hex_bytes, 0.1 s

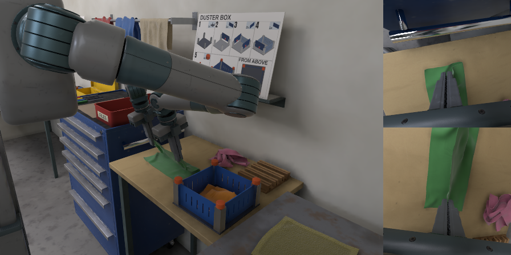R -48 502 987, 20 97 16, 74 -26 62, 2. L -169 505 1144, 20 97 16, 74 -26 62, 2. Base. Camera 1428, 0 36 93, 100 -1 0

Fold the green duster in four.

8037B48367D27F5800F5A7FF7BB8377C77F780BFA2800800800
